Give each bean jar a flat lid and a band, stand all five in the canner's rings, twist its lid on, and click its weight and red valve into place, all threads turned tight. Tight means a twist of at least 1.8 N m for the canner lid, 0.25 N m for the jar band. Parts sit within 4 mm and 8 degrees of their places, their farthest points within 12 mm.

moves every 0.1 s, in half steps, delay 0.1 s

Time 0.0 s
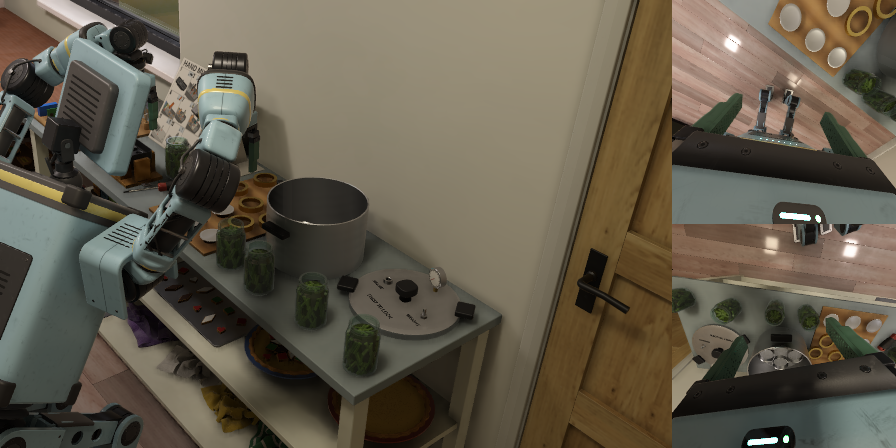C530 R451680637500600500412500547110e449656565 L383685696500600500588500452110e316667705

hold
R500496500 L500496500
R498488499e514498502 L498488499e500488497
R498476499e522490502 L500476497e497476495
R500466497e520478501 L500466497e498464493
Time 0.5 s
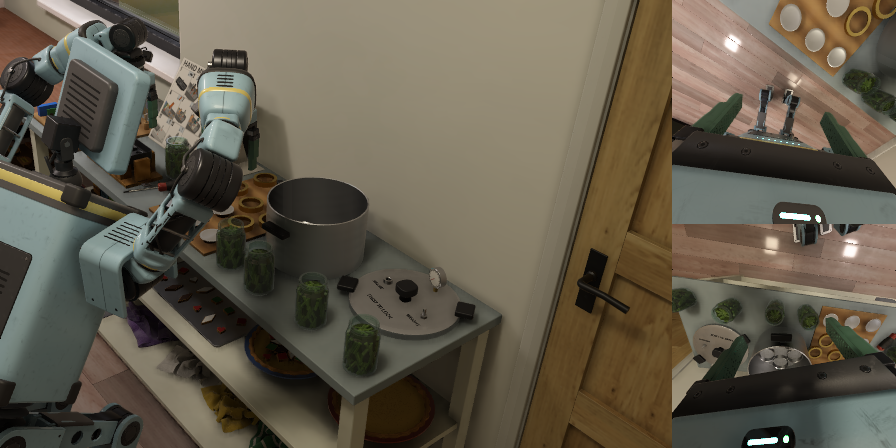C530 R451678637500600500412500547110e450655565 L383683695500600500588500452110e316666704

R500458497501500498500e513470503 L498458499e498458490
R500450500e509464505 L500448500e502454486
R500448500e505462507 L500448500501500498500e502454486
R500454500e503462505 L500454500e499458489
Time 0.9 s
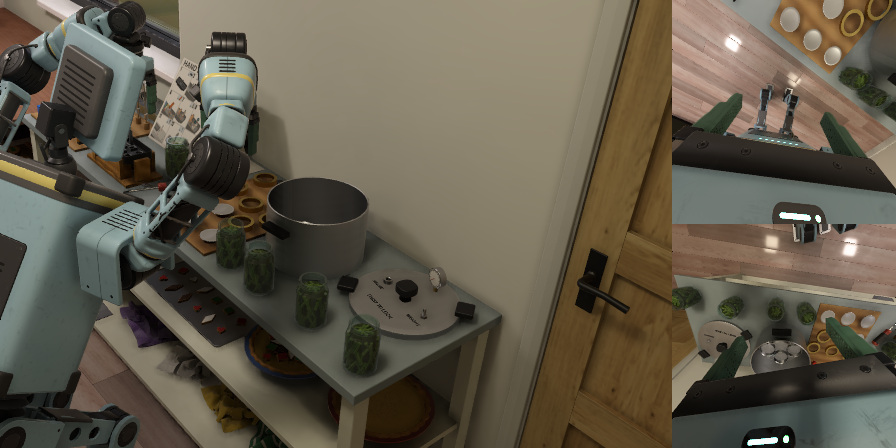C530 R450668636500600501412500547110e453649566 L383673695500600500588500452110e316657702

R500458500e503464503 L500458500e499460492
R500458500e502462501 L500458500e501458490
R500462500e502462501 L500462500e499460492
R500460500e502464501 L500462500e499460492
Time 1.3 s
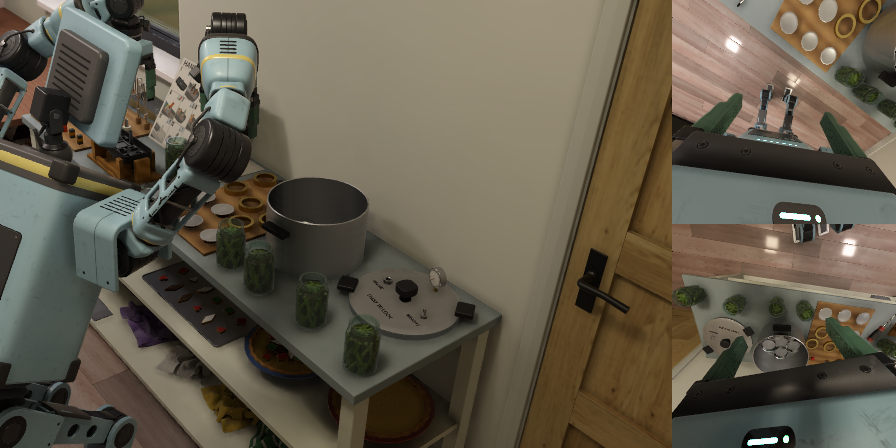C530 R450659636500600501412500547110e453641567 L383664695500600500588500452110e316648699

R500460500e502464501 L500462500e499460492
R500460500e500462500 L500458500e501458490
R500458500e500460500 L500456500e501458490
R500458500e500460500 L500456500e501458490
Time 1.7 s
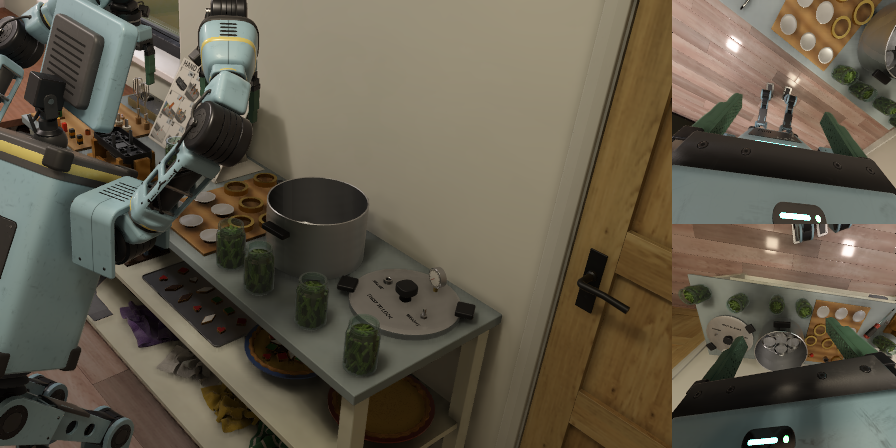C530 R450650636500600501412500547110e453633567 L383655695500600500588500452110e316639697

R500458500e498460499 L500460500e499458492
R500460500e498460499 L500462500e498460493
R500460500e498460499 L500460500e501460493
R500462500e501460498 L500460500e501460493
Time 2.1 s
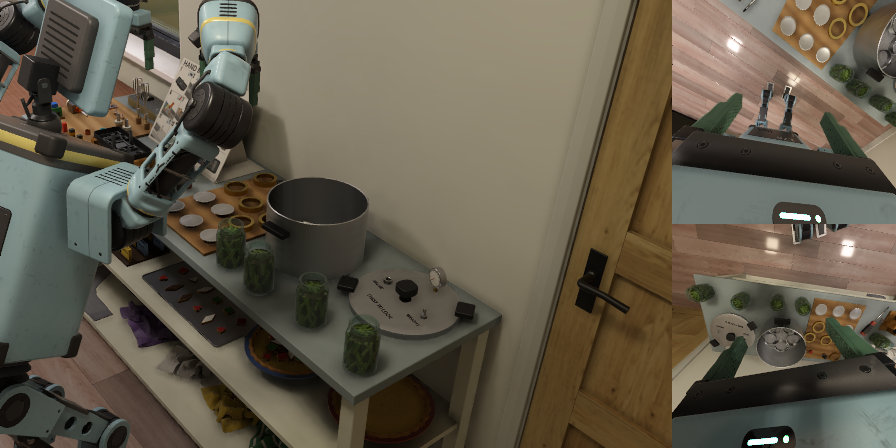C530 R450641636500600501412500547110e453624567 L383646695500600500588500452110e316630696

R500460500e500458497 L500460500e499458492
R502460501e498458499 L500462500e500460494
R500468503e501460498 L500468503e498462496
R502480504e505466497 L502480504e498468499
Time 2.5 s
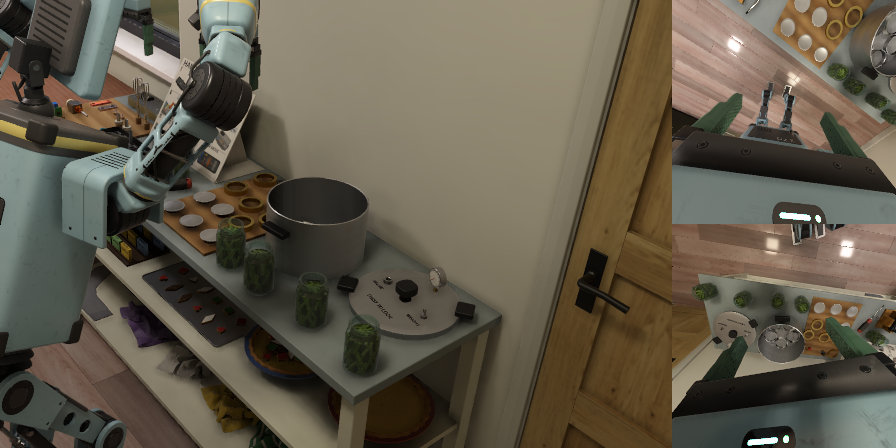C530 R450632636500600501412500547110e453615567 L383637695500600500588500452110e316621694

R502492504499500502500e506482500 L502494504499500502500e499484502
R503502503
R502502501 L502502501
hold
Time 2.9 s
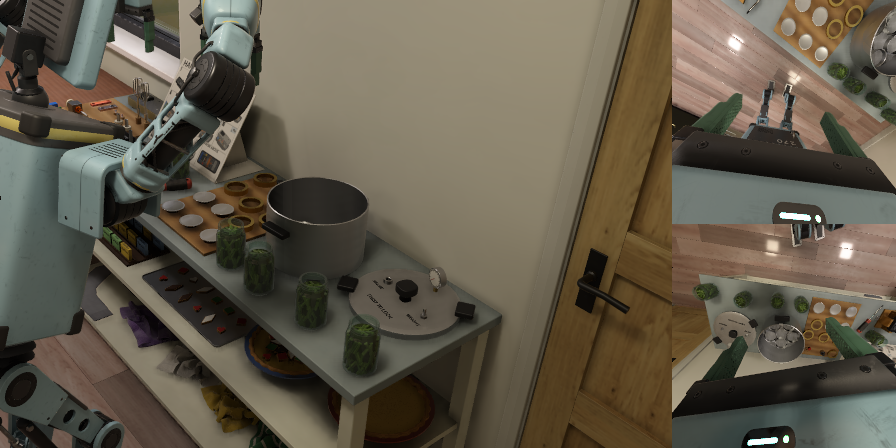C530 R451632637499600500412500547110e454611567 L383637696499600499588500452110e316617694

hold
hold
B501499496
B503496487
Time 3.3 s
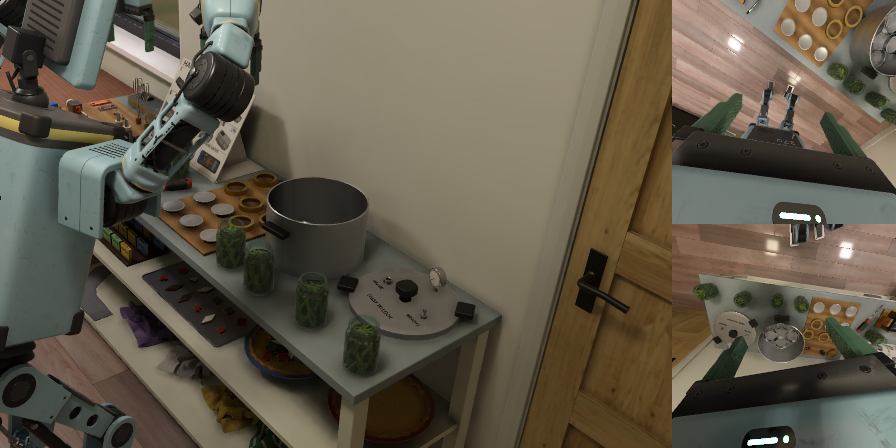C530 R451631637499600500412500547110e454611567 L383636695500600499588500452110e316617694

B506492473
B509489460
B511485448
B513482439
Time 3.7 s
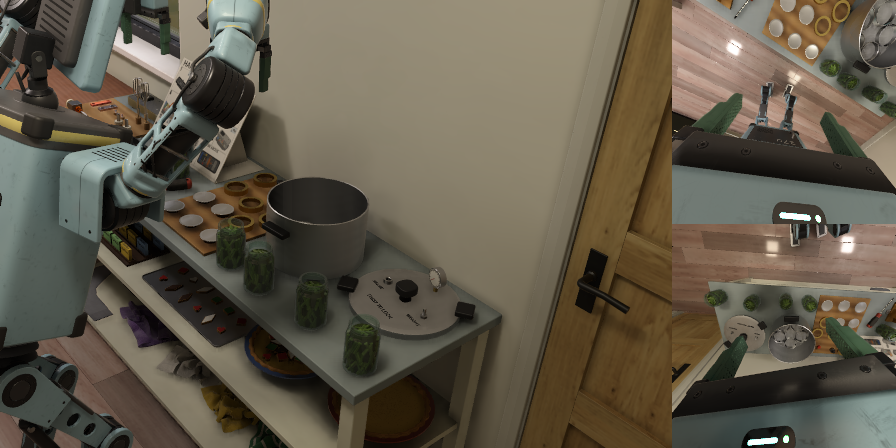C530 R458631627500600500417500555110e455611560 L397636692500600500583500444110e326617696

B514480432
B515479427
B515478425
B515478426
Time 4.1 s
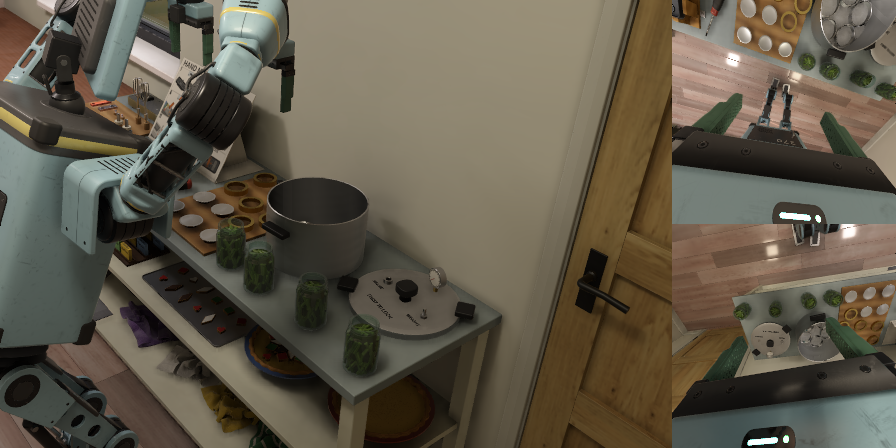C530 R473631602499600500430500571110e456611538 L426636679499600500570500428110e357617697

B514479429
B513481434
B512484441
B510487452
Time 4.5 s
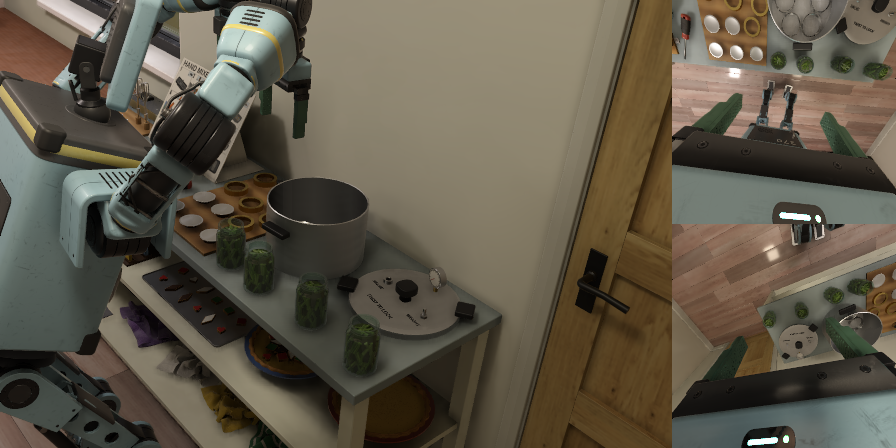C530 R482631575499600500446499584110e451611515 L452636659499600500553500415110e389617692

B508490464
B505493477
B502497489
hold
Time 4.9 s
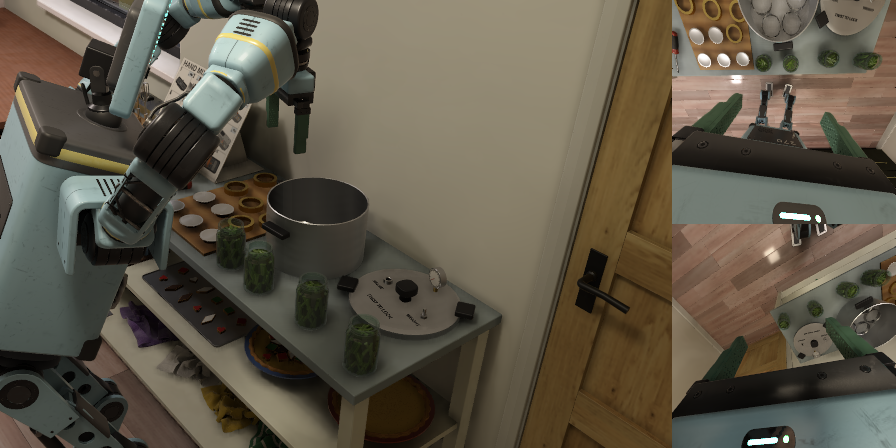C530 R484631562499600500455499589110e447611504 L463636649499600500545500411110e406617686

hold
hold
L502500500
hold
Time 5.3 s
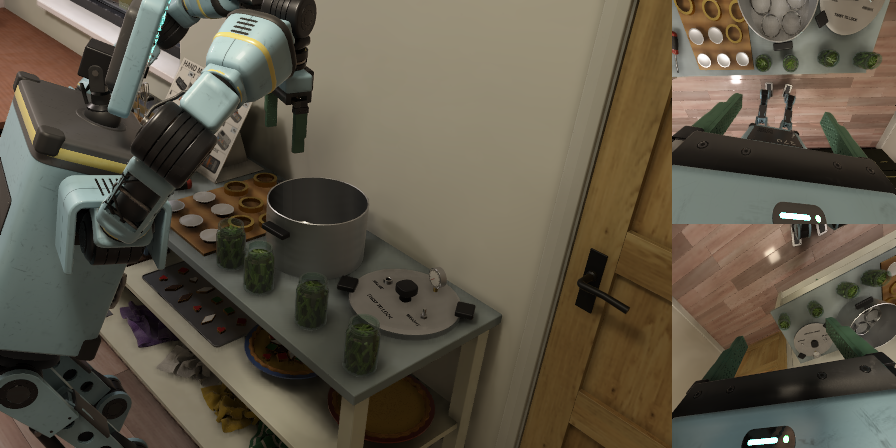C530 R484631562500600500455500589110e446611503 L462636649500600500545500411110e406617686

hold
hold
E501501
E516511
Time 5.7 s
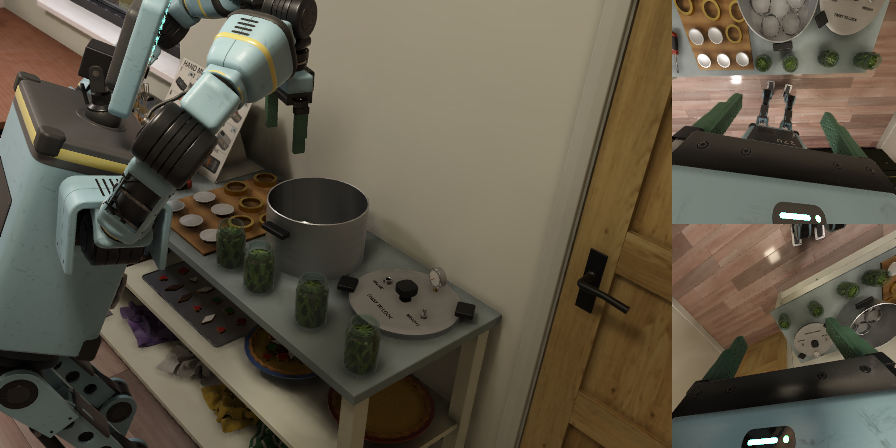C530 R484631562500600500455500589110e447611503 L462636649499600500545500411110e406617686

E543531
E578556
E606577
E622588
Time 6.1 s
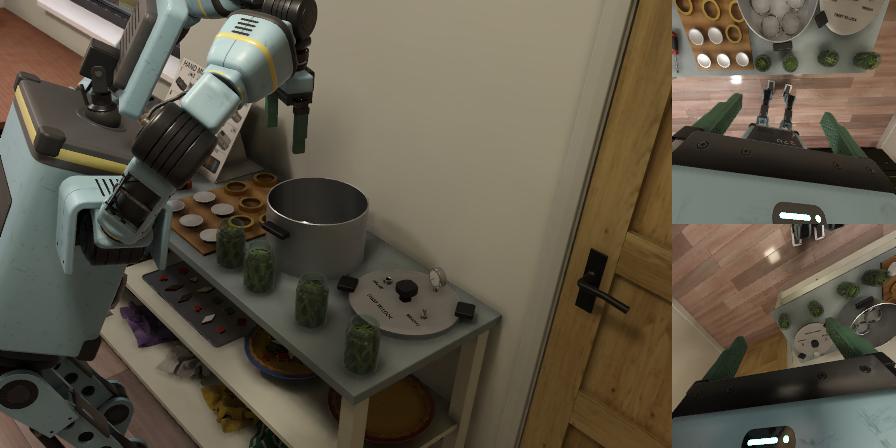C530 R484631562500600500455500589110e447611503 L462636649499600500545500411110e406617686

E620587
E601573
E568549
hold
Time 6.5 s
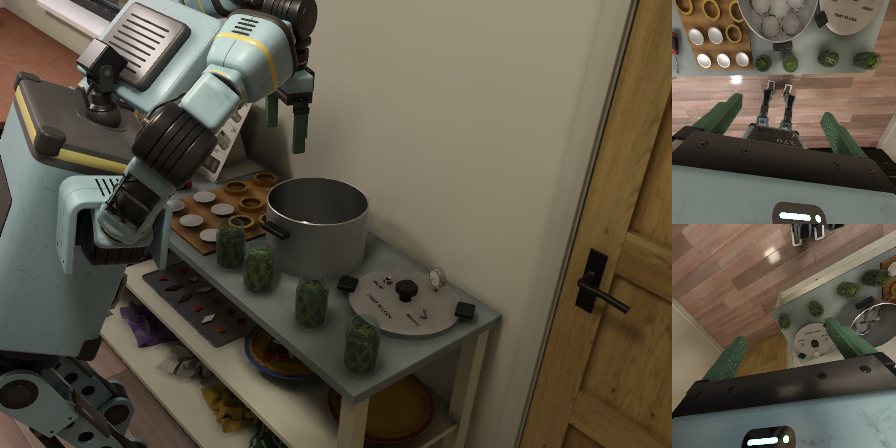C530 R484631562500600500455500589110e447611503 L462636649499600500545500411110e406617686

hold
hold
hold
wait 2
R503510497499512498488 L494520508500496500476
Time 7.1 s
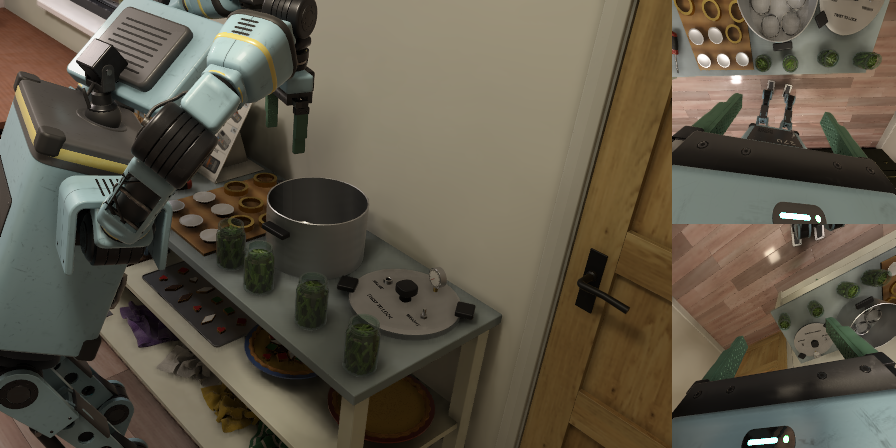C530 R484631562500600500455500589110e447611503 L462636649499600500545500411110e406617686

R506524492499526496500 L487542519502494499500
R511538488500544494500 L479566531500490500500
R514550485502558493500 L473582536500486500500
R517564483503570492500 L470592542500484500500e466532574
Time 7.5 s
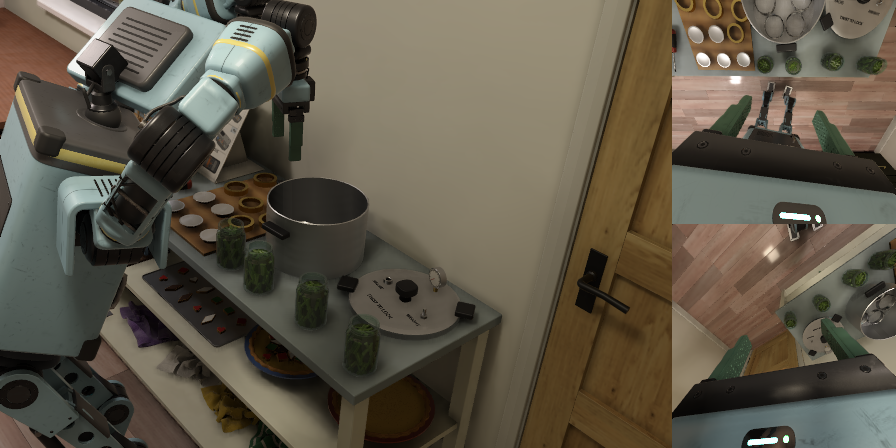C530 R485636560502600500472501596098e445612501 L460644652500600500549500413086e404620695

R518572482508576491500 L467592544500484500500e461532571
R518576482515578493500 L465590546500482500500e461536568
R520580483519578494500 L464590547500482500500e461542565
R521582487523576496500 L465588548498482501500e459542559
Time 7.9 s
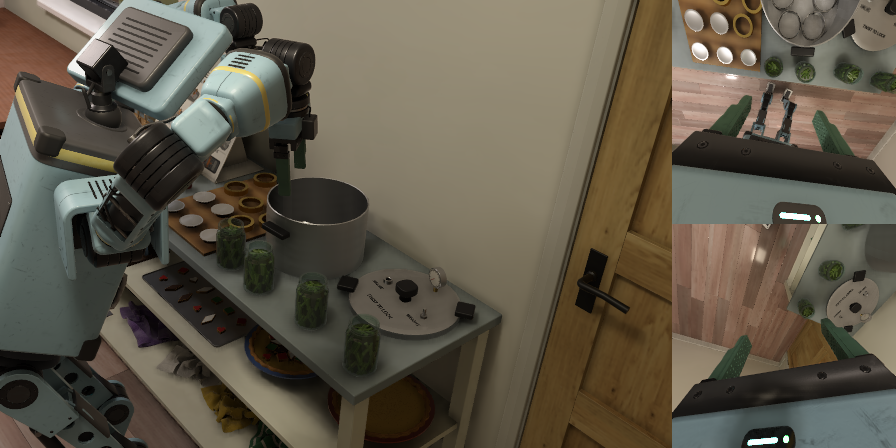C530 R489651556508600503526495596098e442616493 L452664662500600501559500420086e396628710

R519584492527574501500 L464590550498480501500e456544556
R516584497534572505500 L464588550500480500500e454540550
R515588503538570510500 L464588550500482500500
R516586510538564517500 L464588550500482500500
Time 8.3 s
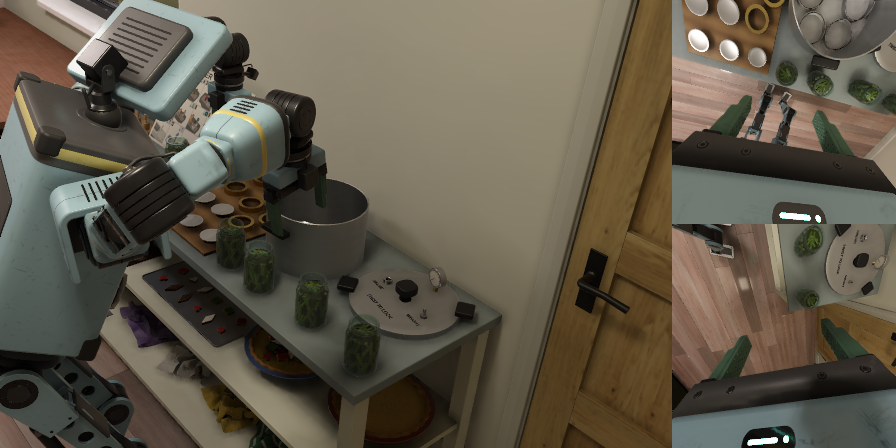C530 R493669554513598517573479565098e441625483 L444684672500600500570500429086e387637722

R514584517541558523500e510566462 L464590550500482500500
R513586528546554529500e514576464 L464590550500482500500
R513586536548552535500e520586467 L464588550500480500500
R512584542549546539500e523582478 L464588550500480500500
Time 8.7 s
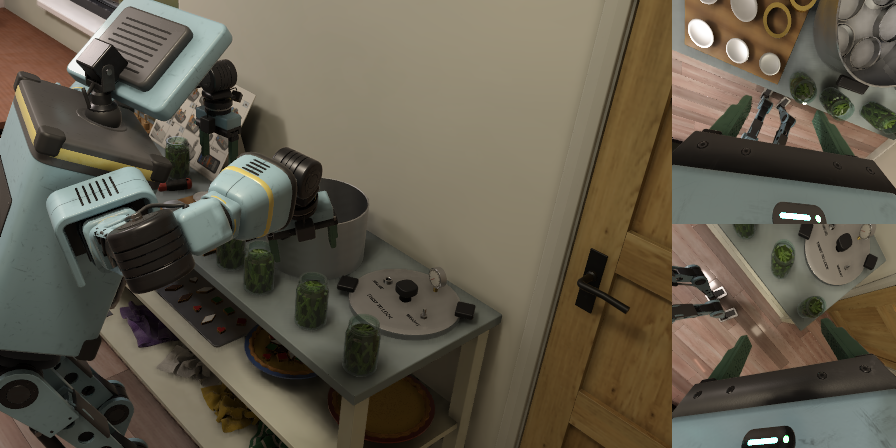C530 R496688558510591541596481519098e443640474 L436704683500600500579500439086e376648731

R512582551548542541500 L465590548500482500500
R512580561551540544500 L465592548501482502500
R516580568552540545500 L464592550501482502500
R517576569552542545500 L465590548502482499500
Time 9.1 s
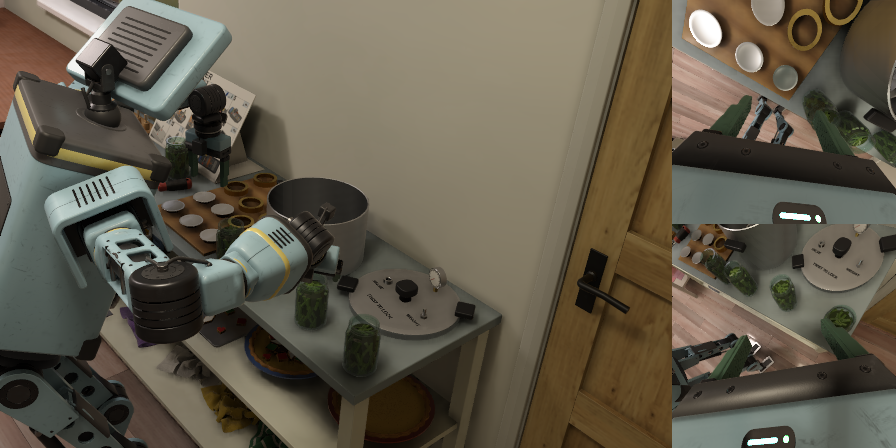C530 R499707569503572570598512484098e449658470 L428723693500600500587500451086e365659737

R516570568551542541500 L464590547502482499500e450538509
R516564565550546536500 L464590547500482500500e459534504
R515558561548552535500 L468586546500484500500e459536504
R510550552546554532500 L473570536500488500500e472530501
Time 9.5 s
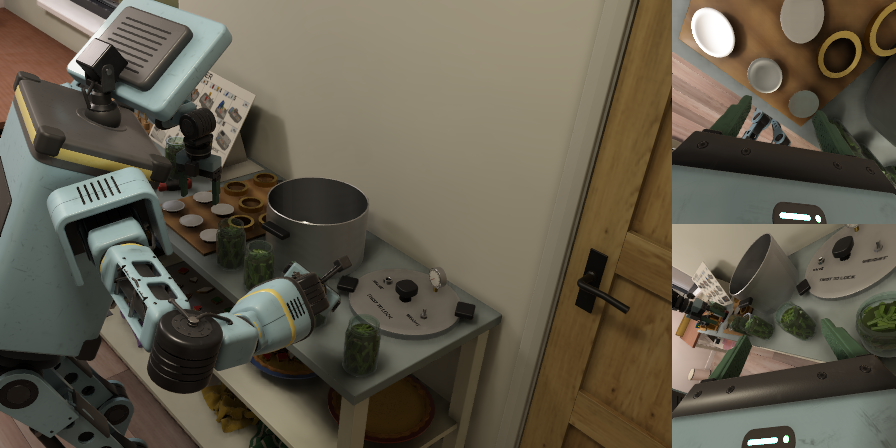C530 R502722583511542590580550466098e454681472 L420743703500600500593500463086e355668739

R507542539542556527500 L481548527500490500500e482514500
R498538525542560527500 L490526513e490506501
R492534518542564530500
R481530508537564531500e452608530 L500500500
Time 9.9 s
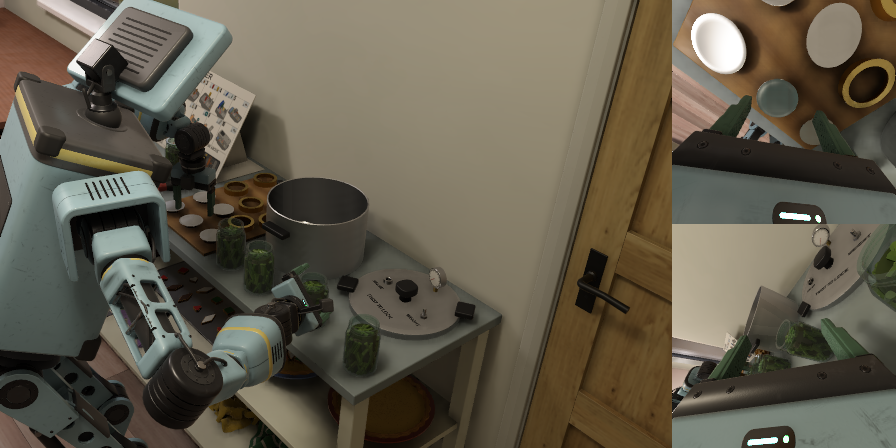C530 R503733592543519588549578460098e451703475 L416754709500600500595500470086e350672739

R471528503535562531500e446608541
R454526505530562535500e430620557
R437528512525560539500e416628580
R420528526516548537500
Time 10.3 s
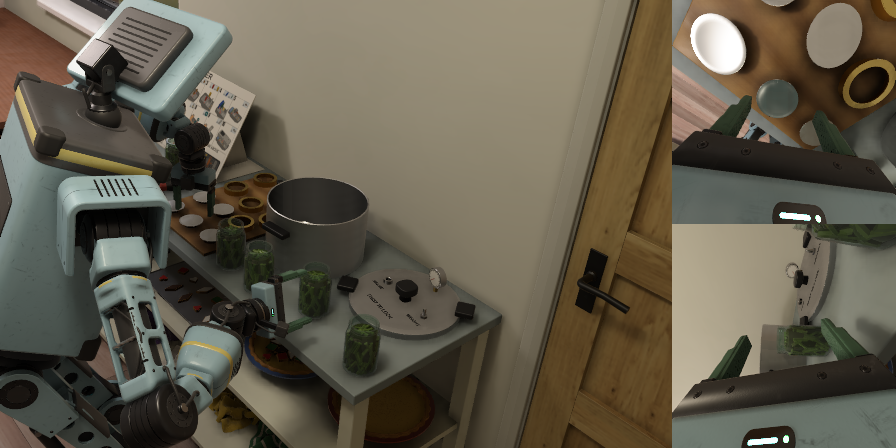C530 R496739594576513564510594469098e438727484 L416755709500600500595500470086e350672739

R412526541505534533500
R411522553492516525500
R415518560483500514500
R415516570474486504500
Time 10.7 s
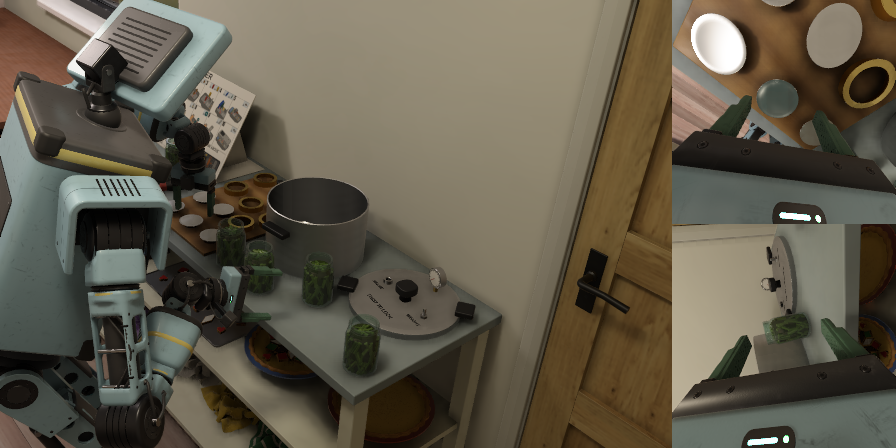C530 R477745602585530543480594474098e421749505 L416754709500600500595500470086e350672739

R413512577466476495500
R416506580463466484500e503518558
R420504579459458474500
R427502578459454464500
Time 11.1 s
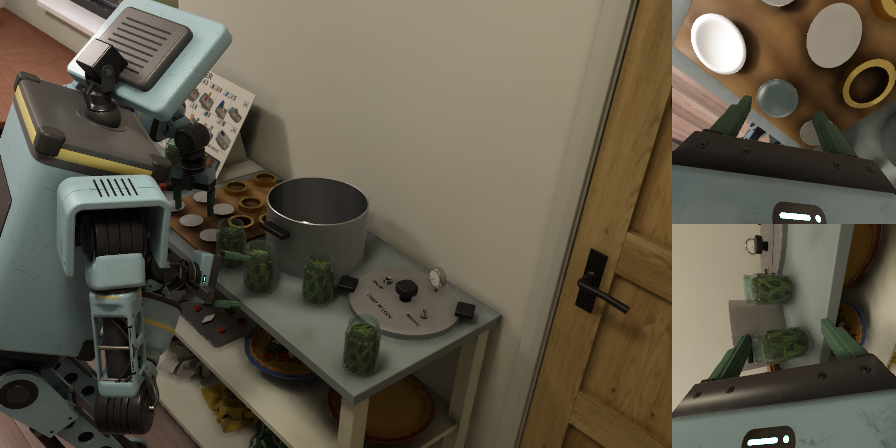C530 R458747618578539549489586450098e416755521 L416754709500600500595500470086e350672739

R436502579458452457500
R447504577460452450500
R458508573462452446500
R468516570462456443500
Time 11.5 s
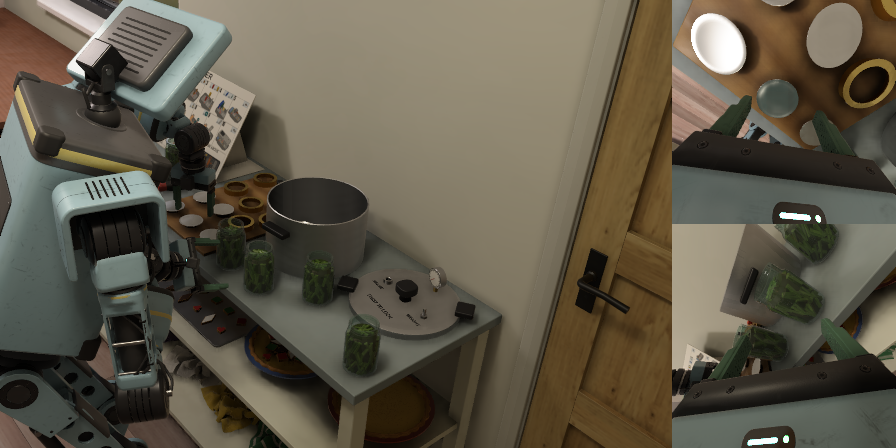C530 R444748635570533563534563430098e423756530 L416754709500600500595500470086e350672739

R479520568465460443500
R494524563467464446500e567484538
R504524557472470453500
R508520540480478464500
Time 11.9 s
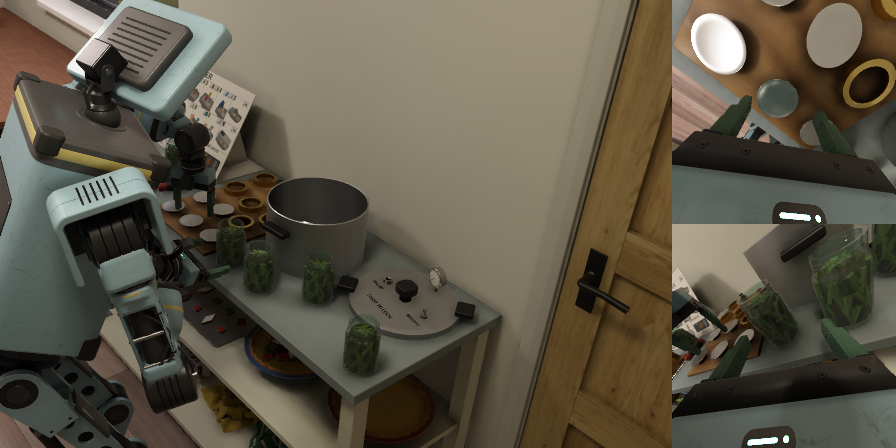C530 R439752650560524576573521435098e435754539 L416754709500600500595500470086e350672739

R508514525487486479500
R506506510494494490500
hold
hold
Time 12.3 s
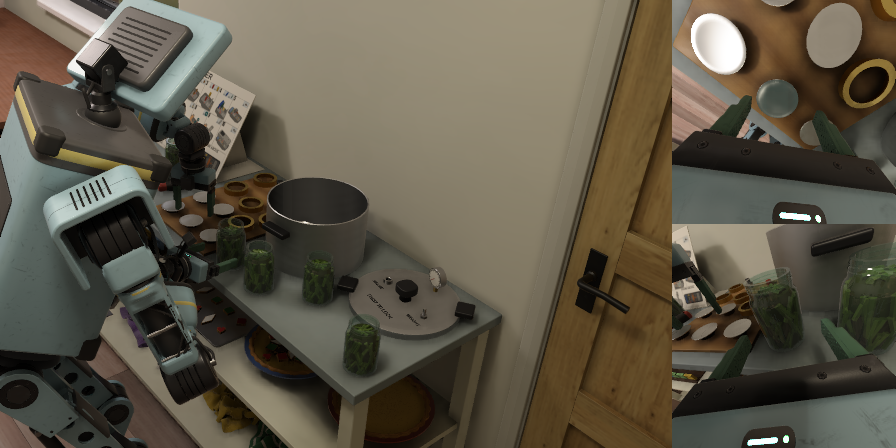C530 R441755656556522580582500443098e442752542 L416754709500600500595500470086e350672739

L493516501
L487530503
L487538503
L490536503
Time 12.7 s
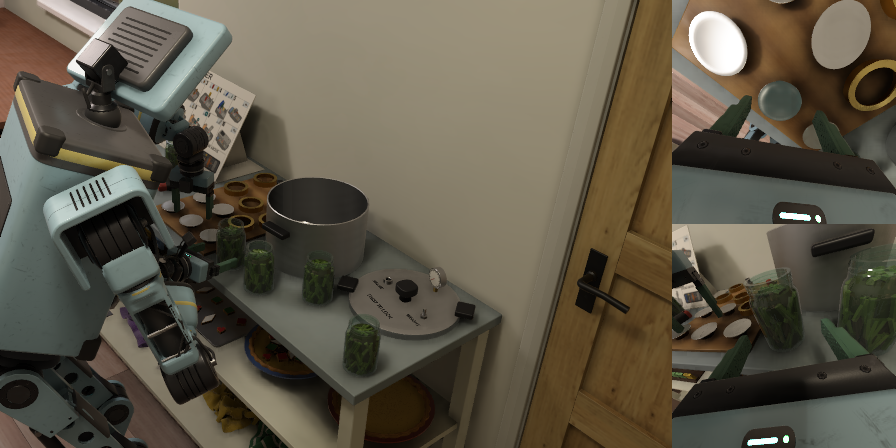C530 R441755656556522580582500443098e442752542 L415758709500600500595500470086e350673739

L496522501
hold
L500500500
L500500500502500499472
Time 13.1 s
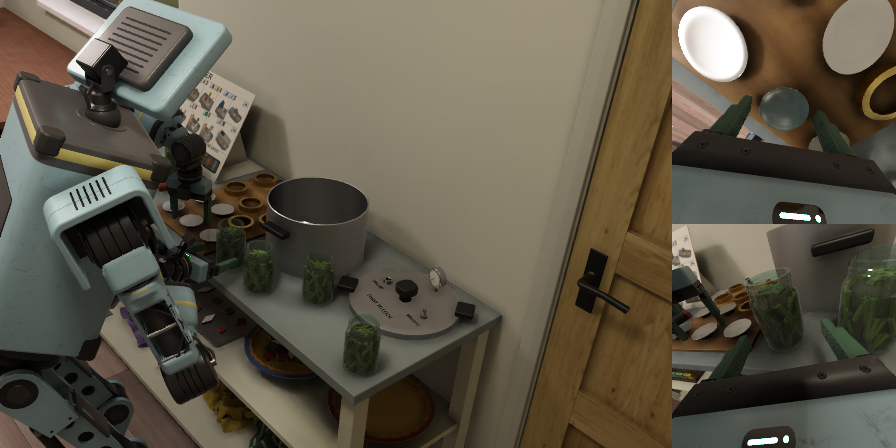C530 R441755656556522580582500443098e442752542 L413762710500600500595500470086e350675739

hold
L500502500500500500500
hold
hold
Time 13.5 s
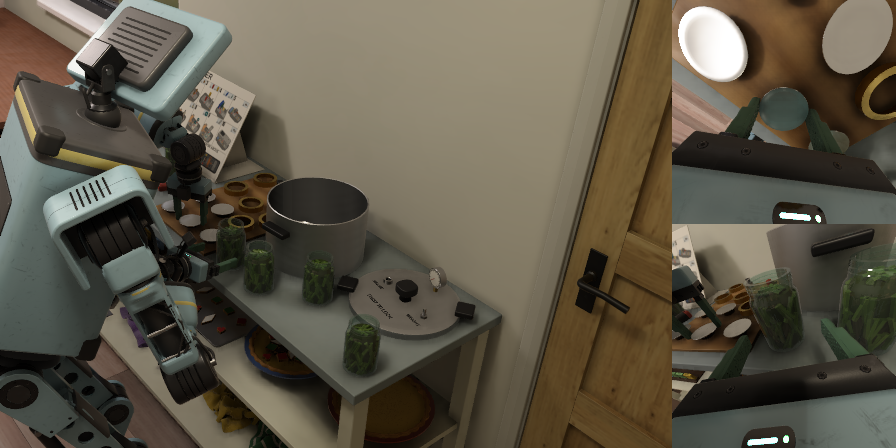C530 R441755656556522580582500443098e442752542 L413762710500600500595500470064e350675739

hold
R503506510 L505482493500498500500
R505510522501500502500 L514460485500494500500
R512512532 L528436474500488500500
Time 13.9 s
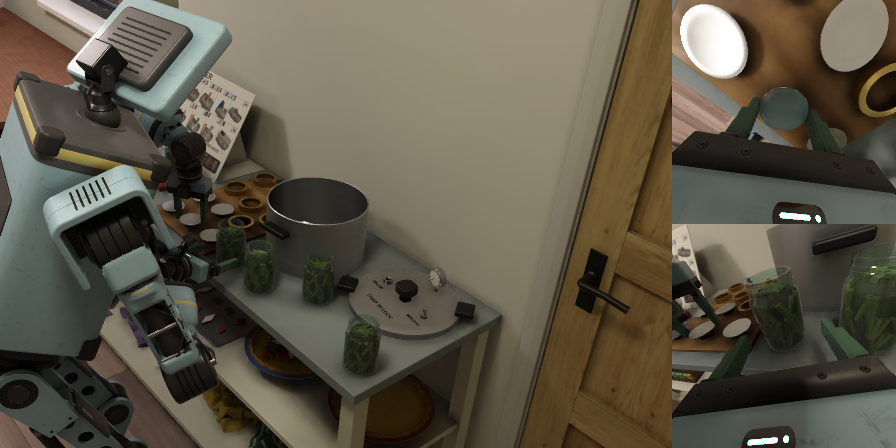C530 R442756657556522580582500443098e442752543 L414760709500600500596500471064e350675739

R520512538 L537420460498484501500e541468499
R527508540 L548418451498480501500e558460497
R527504540 L554424446500478500500
R523504533 L560436438500474500500
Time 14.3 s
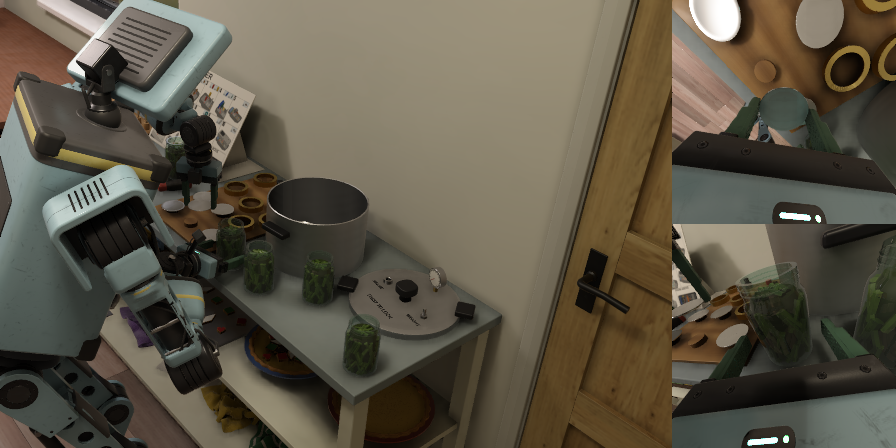C530 R446758666556522580582500443098e443751549 L423744700500600500599500484064e358669739

R518502524500500500471 L565446431499472498500
R509502513 L568458429499472498500e596470473
L569468430499472498500e593470467
L557480441499476498500e578478468
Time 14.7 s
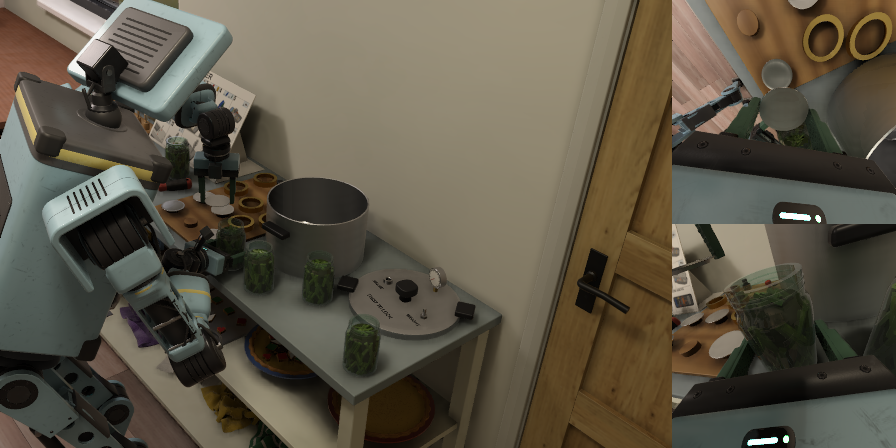C530 R449758670556522580582500443076e444750554 L437733686500600501600500505064e377662735

L540492458499482498500
L520498480
L506500495
L500500500500500500500
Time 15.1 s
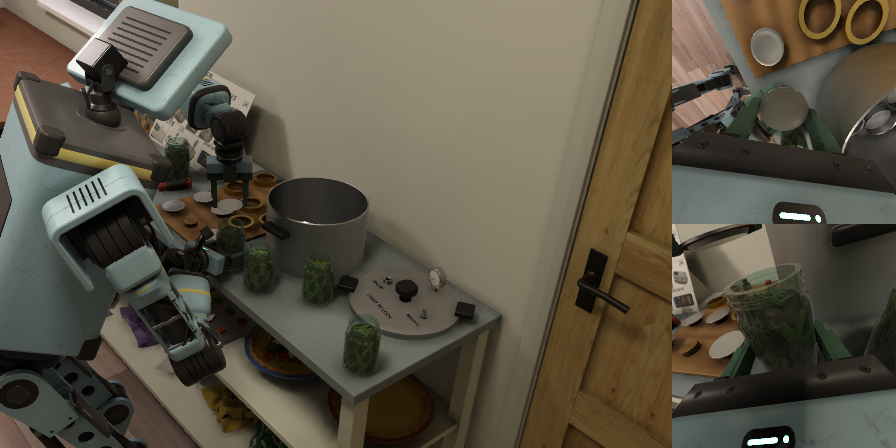C530 R449758670556522580582500443075e444750554 L444731678500600500599500515064e389659729

hold
L500500497
L501504489
L503510476498500501500
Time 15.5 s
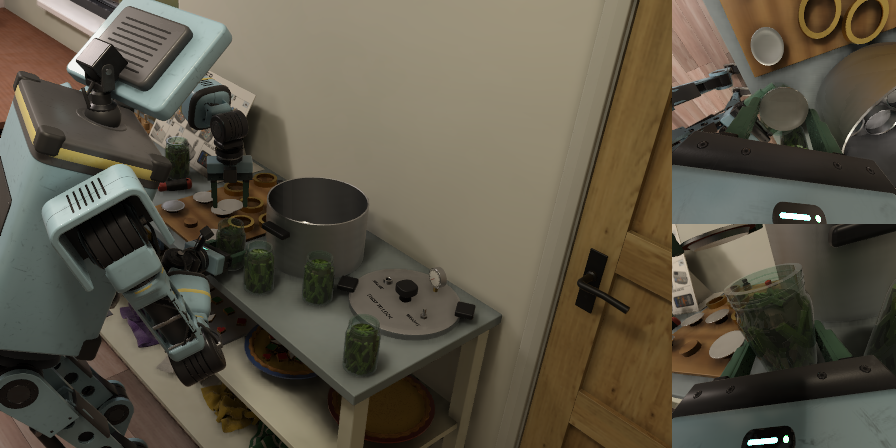C530 R449758670556522580582500443075e444750554 L444731678500600500599500516064e389659729

L504520465
L506528461
L506528464
L503522473
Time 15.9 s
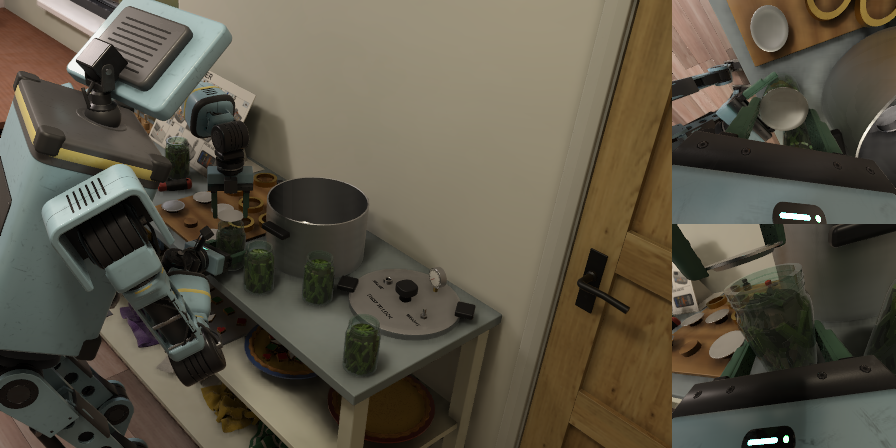C530 R449758670556522580582500443075e444750554 L446736671499600500599501516064e395661727

L501514486
L500508494
L500504500
L498504501500500500516
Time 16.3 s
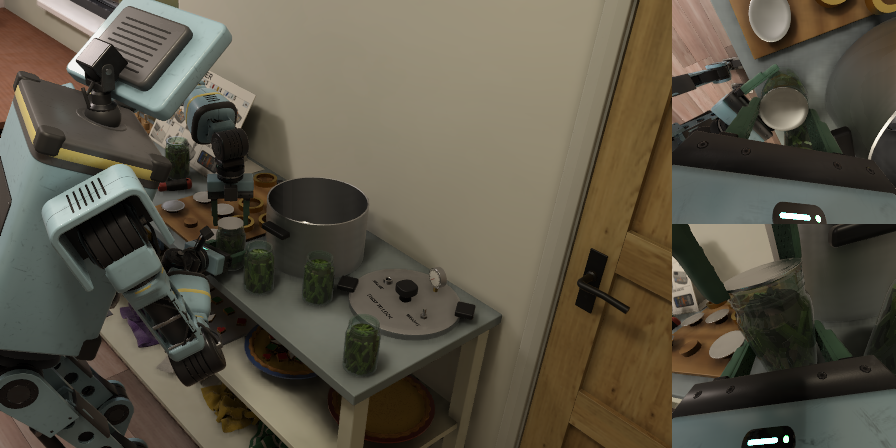C530 R449758670556522580582500443075e444750554 L446738668500600500599500516064e399662725

hold
hold
hold
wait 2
L500482513500500500512
